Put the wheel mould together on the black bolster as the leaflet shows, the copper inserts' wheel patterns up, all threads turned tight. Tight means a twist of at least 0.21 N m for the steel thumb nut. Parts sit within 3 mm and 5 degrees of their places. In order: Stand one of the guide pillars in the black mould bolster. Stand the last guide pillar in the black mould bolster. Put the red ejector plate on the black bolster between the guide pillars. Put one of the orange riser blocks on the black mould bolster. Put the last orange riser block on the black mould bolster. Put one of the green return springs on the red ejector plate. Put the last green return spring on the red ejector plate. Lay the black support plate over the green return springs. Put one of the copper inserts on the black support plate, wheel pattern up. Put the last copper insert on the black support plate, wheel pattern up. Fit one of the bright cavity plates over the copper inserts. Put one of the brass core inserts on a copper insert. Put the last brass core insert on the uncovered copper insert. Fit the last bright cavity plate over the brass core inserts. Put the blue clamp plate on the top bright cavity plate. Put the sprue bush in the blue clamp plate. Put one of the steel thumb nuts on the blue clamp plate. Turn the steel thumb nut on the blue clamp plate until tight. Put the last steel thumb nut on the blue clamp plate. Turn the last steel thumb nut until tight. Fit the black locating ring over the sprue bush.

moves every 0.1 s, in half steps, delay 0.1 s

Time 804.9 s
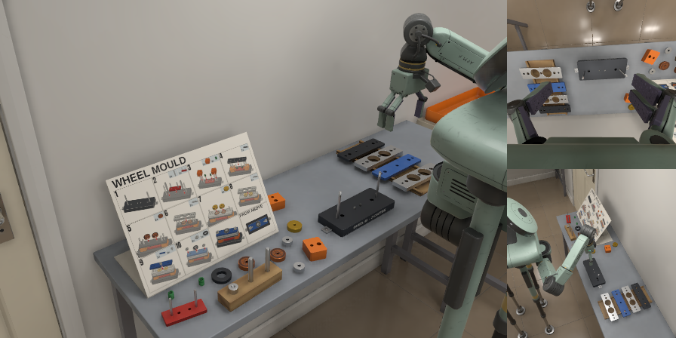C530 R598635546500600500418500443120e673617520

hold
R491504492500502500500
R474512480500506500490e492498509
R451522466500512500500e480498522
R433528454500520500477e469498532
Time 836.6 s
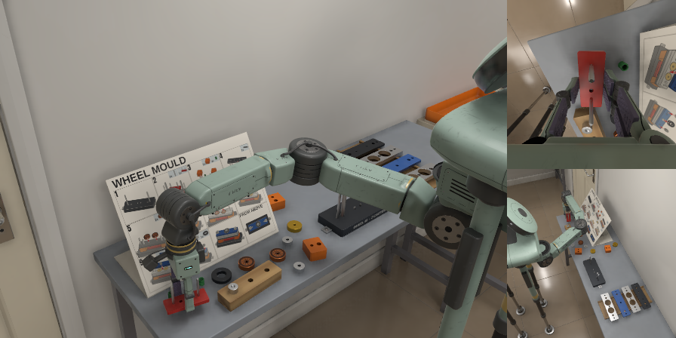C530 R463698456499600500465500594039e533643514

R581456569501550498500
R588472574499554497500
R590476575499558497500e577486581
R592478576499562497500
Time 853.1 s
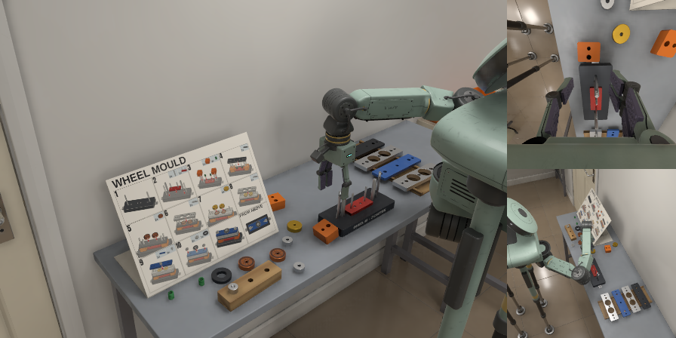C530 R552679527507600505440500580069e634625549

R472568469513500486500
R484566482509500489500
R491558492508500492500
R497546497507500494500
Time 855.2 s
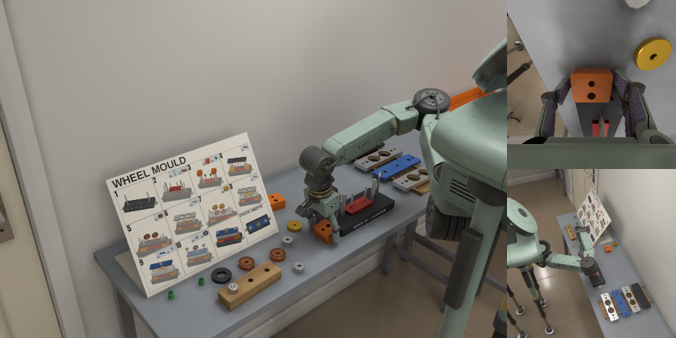C530 R550708524518597515440499580070e618630554

hold
hold
hold
hold
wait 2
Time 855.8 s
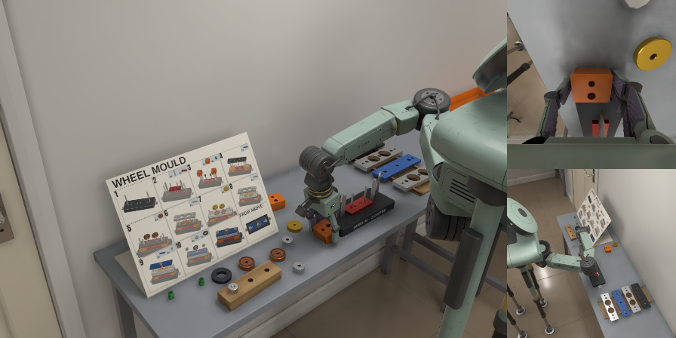C530 R550708524518597515440499580058e618630554

hold
hold
hold
hold
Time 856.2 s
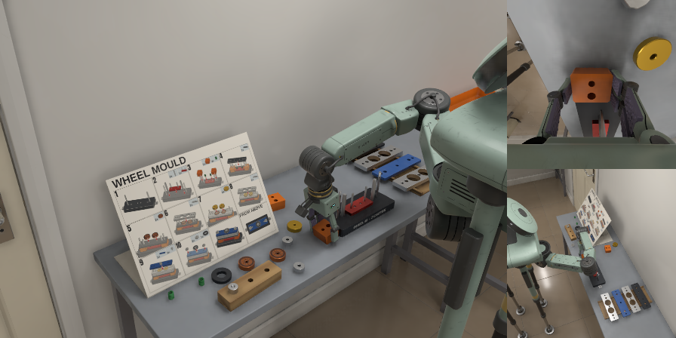C530 R550708524518597515440499580058e618630554

hold
R499490502
R500480500
R500472500
R500474500
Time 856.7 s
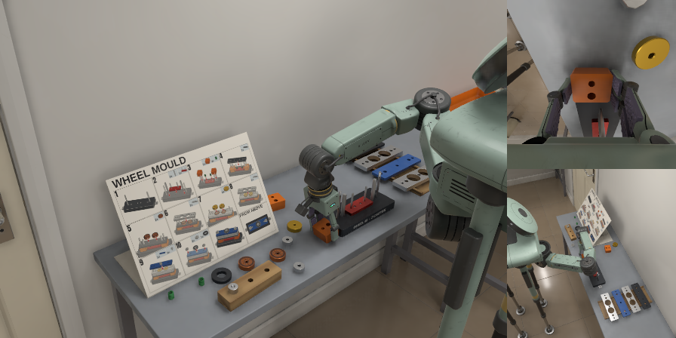C530 R550706524518597515440499580058e619629553

R500480500
hold
hold
hold
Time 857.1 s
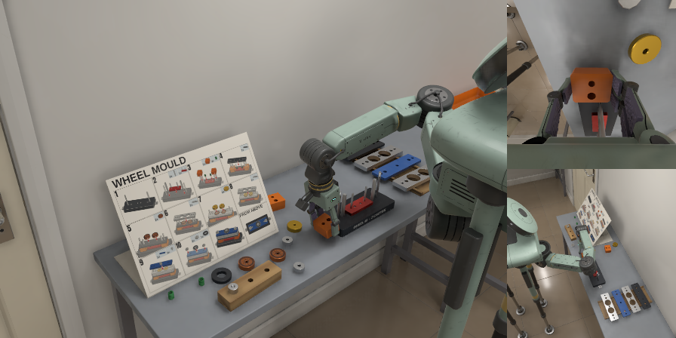C530 R550703524518597515440499580058e619628553

R498476499
R498454499
R500426500
R504410502497500501500
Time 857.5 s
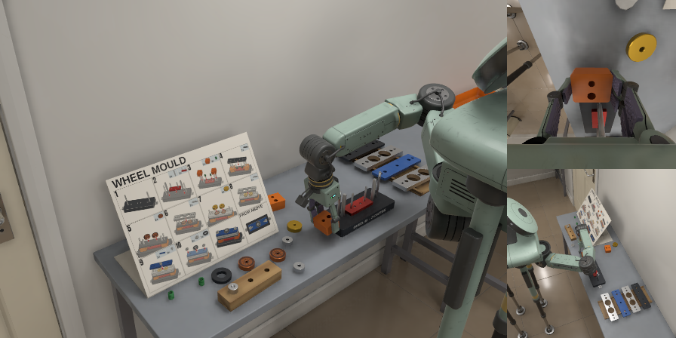C530 R550697524518597515440499580058e620624552

R510400513492500508500
R519404526488498512500
R537420546487496516500
R549444558487496516500
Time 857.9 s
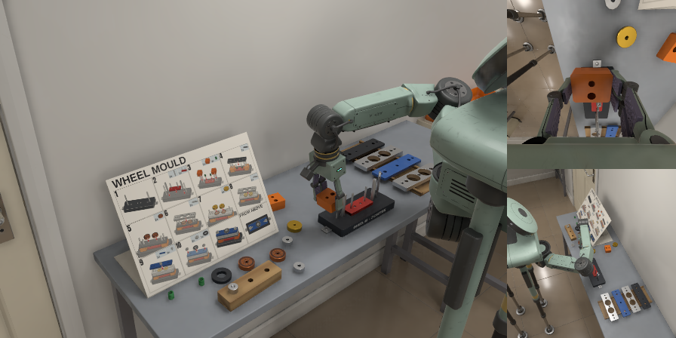C530 R552678527511599509439500579058e635622548

R548476560487498514500
R540500550491498511500
R524520530495498507500
R510528513498500504500
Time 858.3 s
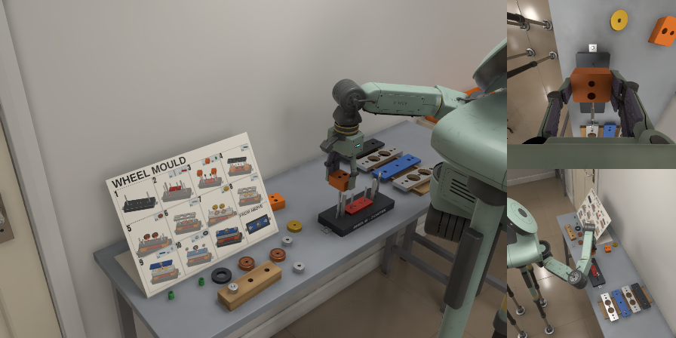C530 R562674539501600501438500578058e650632545

R501520503
hold
hold
hold
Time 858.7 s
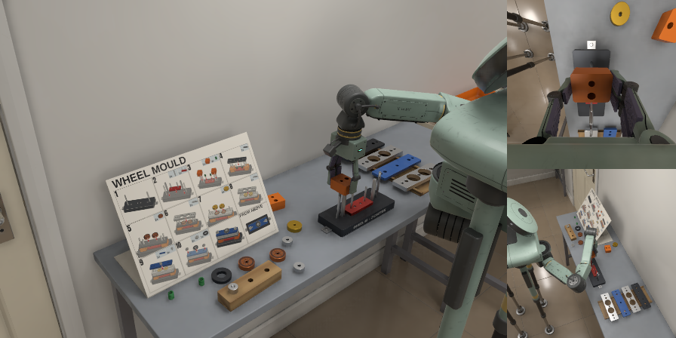C530 R562678539500600501438500578058e651634545

R500498500
R500500500
R500504500
R500504500
R500504500
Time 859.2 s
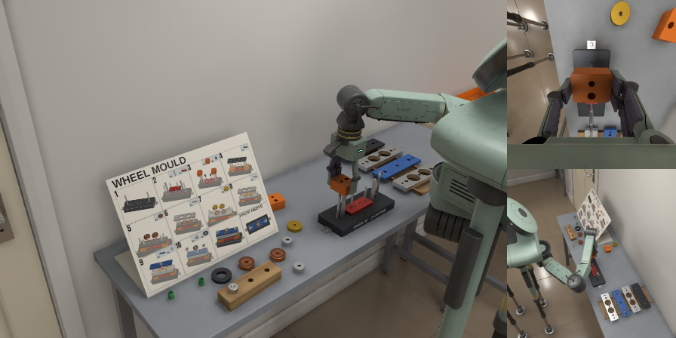C530 R562679539500600501438500578058e651635545

R501504498501500503500
R501502498
hold
R498496499
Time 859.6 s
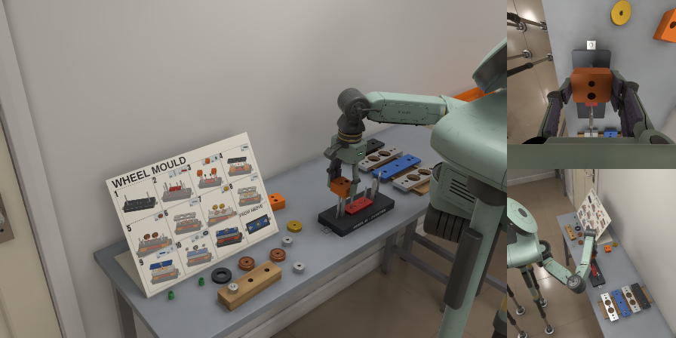C530 R562681539499600501438499578058e652635545

hold
hold
R500510500
R500524500
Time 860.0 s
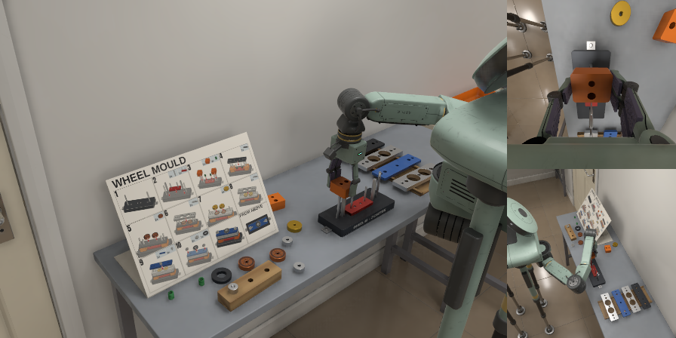C530 R562681539499600501438499578058e651636545

R500532500
R503534499
R500532500
R500532500
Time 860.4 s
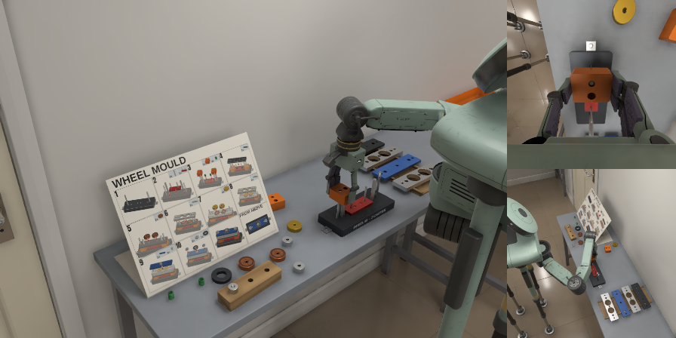C530 R562688539499600501438499578058e652639546

R500532500
R501532498
R501530498
R500530500
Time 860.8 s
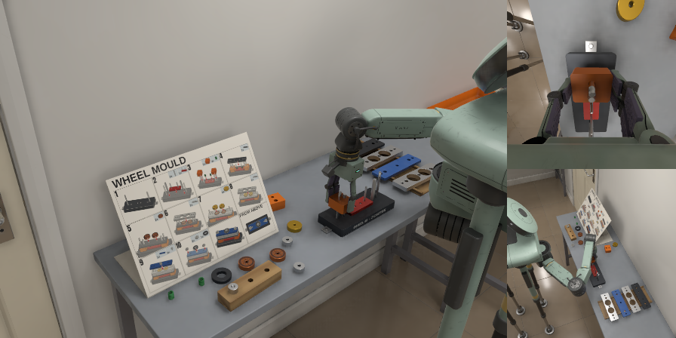C530 R562696539499600501438499578058e652643546

R500526500
R500520500
R501512498
R500508500
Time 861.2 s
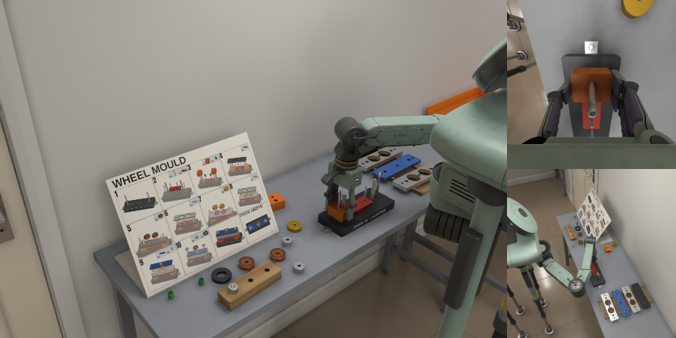C530 R562702539499600501438499578058e653646547

R500504500
hold
hold
R500496500
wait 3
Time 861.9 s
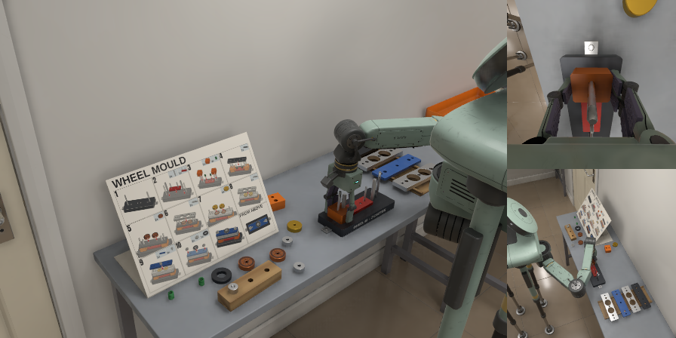C530 R562703539499600501438499578058e652646547

R500500500500500500510
R500500500500500500508
hold
hold
hold
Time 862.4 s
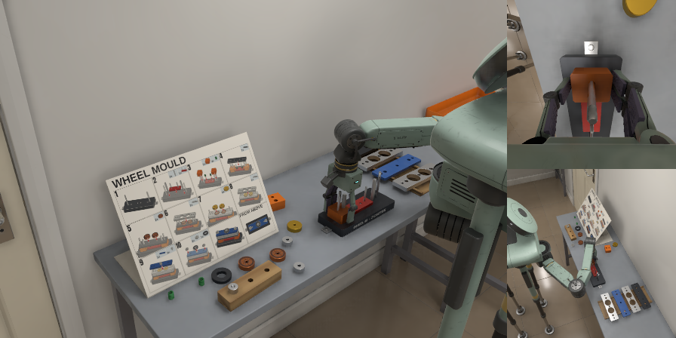C530 R562703539499600501438499578066e652646547

hold
R501480498
R499458497
R486440487
R467438475
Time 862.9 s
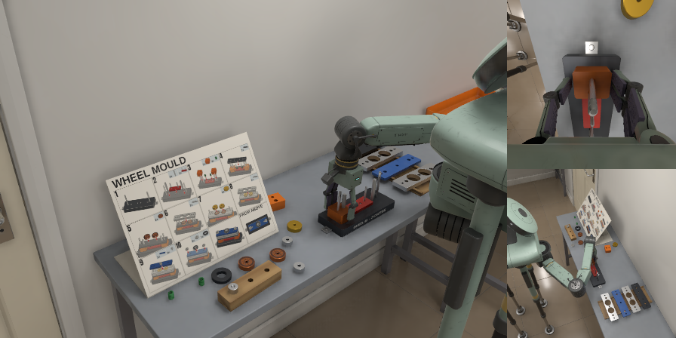C530 R562697539499600501438498578066e651642547

R446468458
R432506445
R441538451
R458550467500498500500
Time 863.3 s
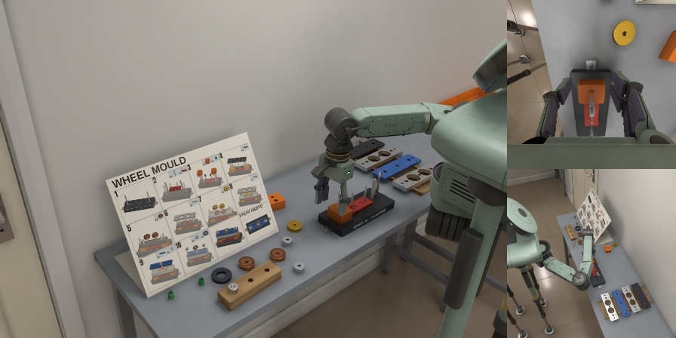C530 R550693530500600501438499578066e636638552

R481550483
R494542493
R500524500
R500508500
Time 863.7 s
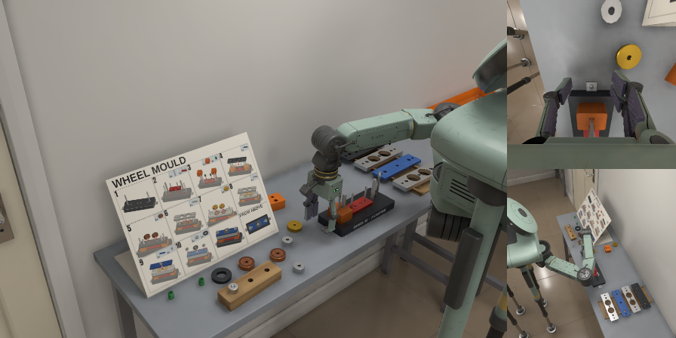C530 R547703527500600501437499578066e633641554

hold
hold
B504498503
B515494511
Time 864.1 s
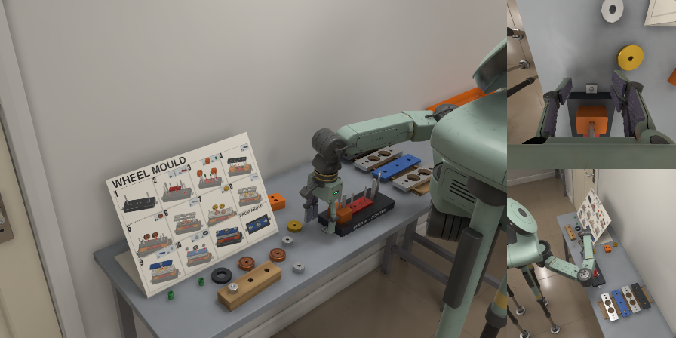C530 R546703527499600501437498578066e633641554

B527490521
B533488525
B526490519
hold
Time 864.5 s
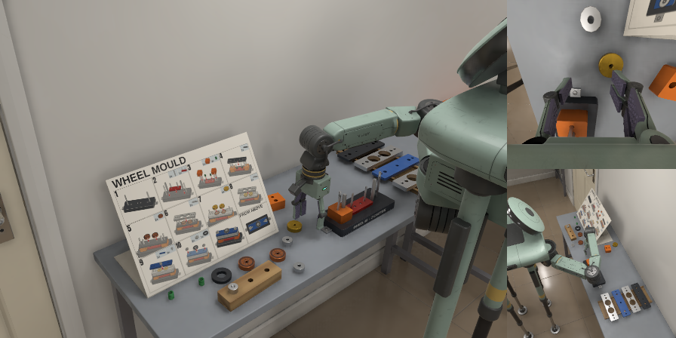C530 R537703533499600501432499574066e622641565

R502496496500500500500
hold
hold
hold
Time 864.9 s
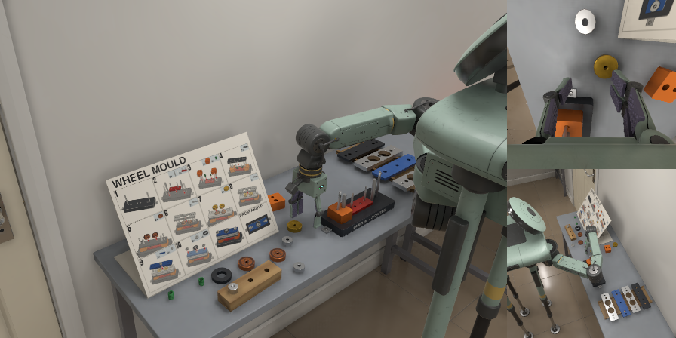C530 R537703533499600501432499574066e621641565

hold
R496498505500514500500
R490496513500532500500
R485494520500552500500
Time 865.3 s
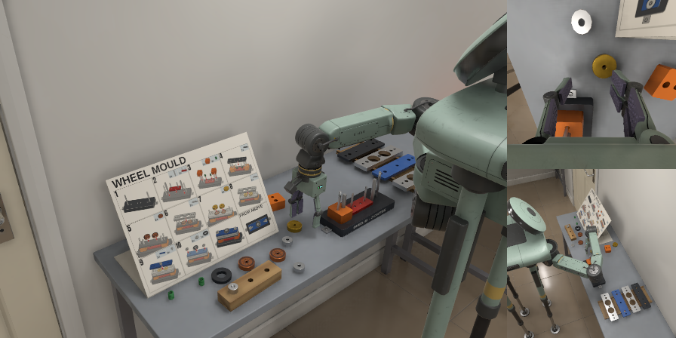C530 R536703534500600501441499580066e621640565

R484492522500568500503
R483492523499576502500
R482492523499580502500
R482492521500580500500
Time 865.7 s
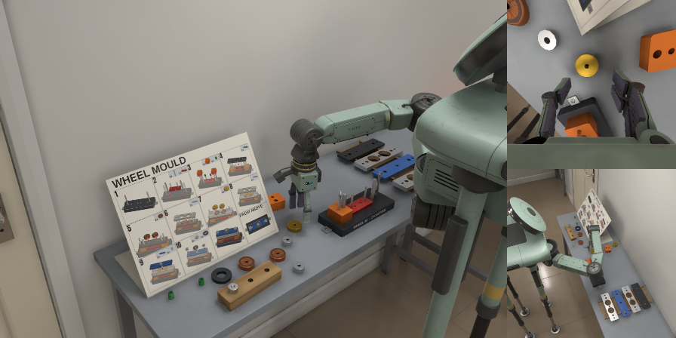C530 R533701538499600501481499598069e620637565

R482492521500582500500
R484492522500582500500
R483492525499582502500
R477490527499582502500
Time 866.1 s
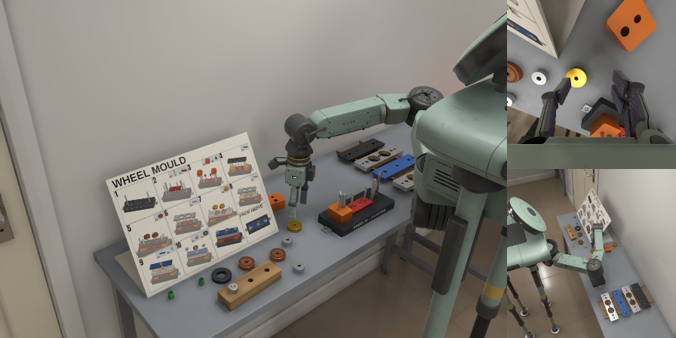C530 R529699543500600500546500589069e617631564

R472488536500580500500
R461484551500570500500
R451484564500558500500
R451494564500536500500e459506504
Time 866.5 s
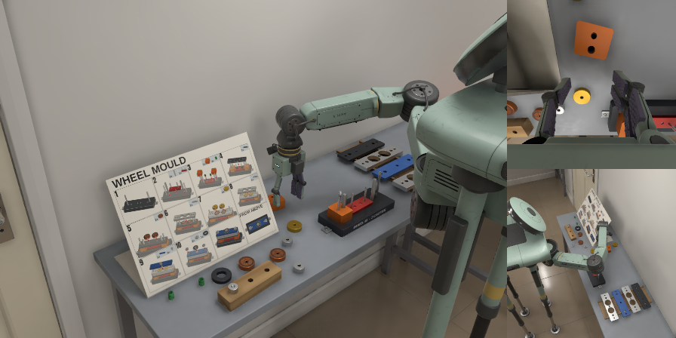C530 R521696553500600500584500555069e611628563

R456504557500520500500e460516507
R471518538502508501500
R484526522502504501500
R493520506502502501500
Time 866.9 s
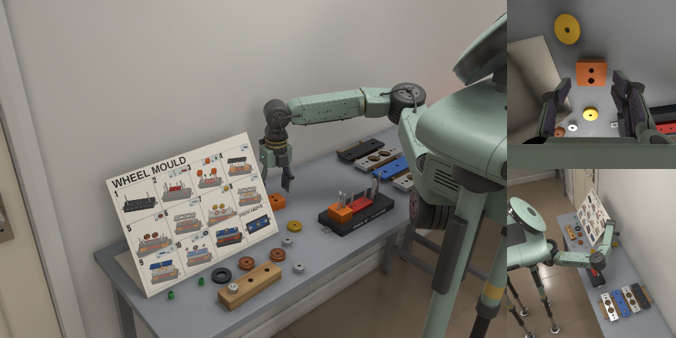C530 R515699562500600500589500546069e604631565

hold
hold
hold
R502512501
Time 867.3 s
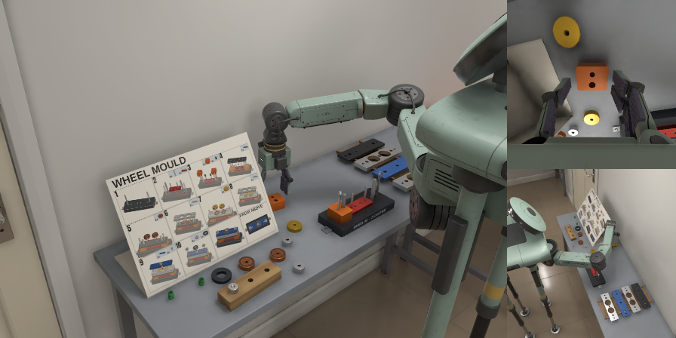C530 R514700562500600500589500545069e604631565

R504524502
R504534502
R500534500
R500530500
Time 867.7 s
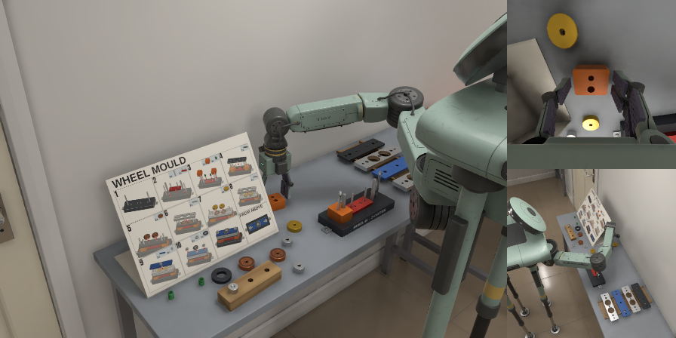C530 R515706562500600500589500545069e604634565

R500520500499500502500
R500512500
hold
hold
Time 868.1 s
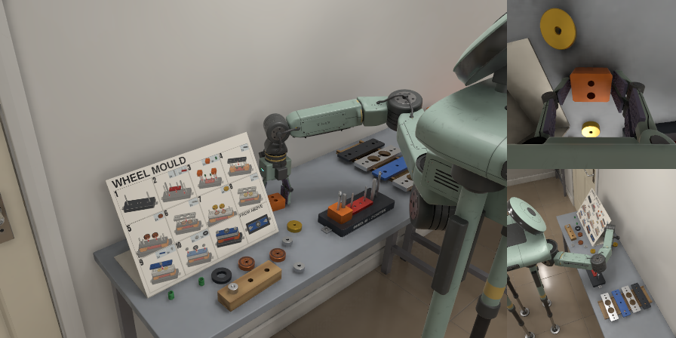C530 R515709562500600500589500545069e604636566

R500500500500500500479
hold
hold
hold
hold
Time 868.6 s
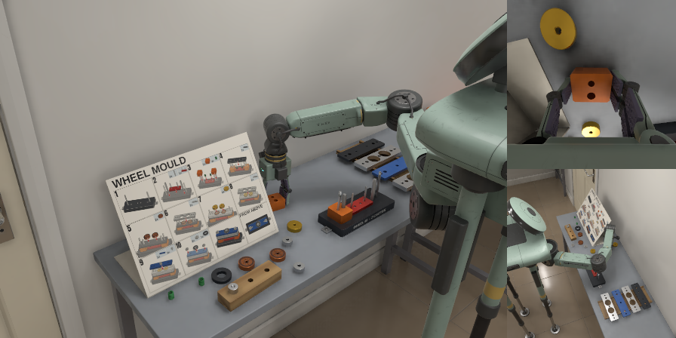C530 R515709562500600500589501545058e604636566

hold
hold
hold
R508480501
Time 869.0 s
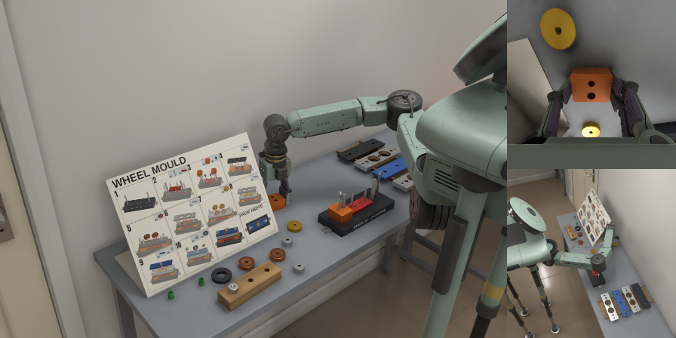C530 R515709562500600500589501545058e605636566

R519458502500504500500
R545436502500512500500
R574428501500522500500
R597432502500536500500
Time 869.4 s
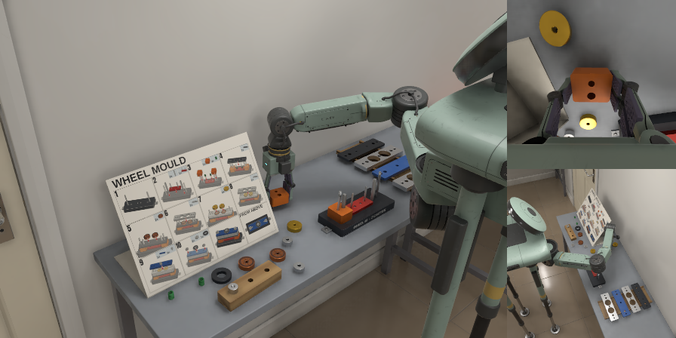C530 R521701562500600500591500540059e614629563

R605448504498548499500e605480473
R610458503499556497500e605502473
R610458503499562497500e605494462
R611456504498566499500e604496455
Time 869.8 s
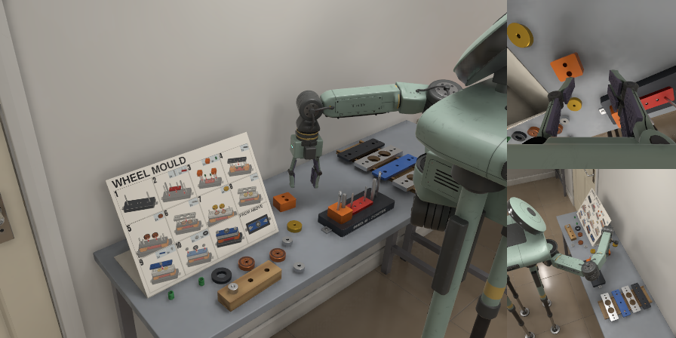C530 R542689563499600501600501507050e636626557

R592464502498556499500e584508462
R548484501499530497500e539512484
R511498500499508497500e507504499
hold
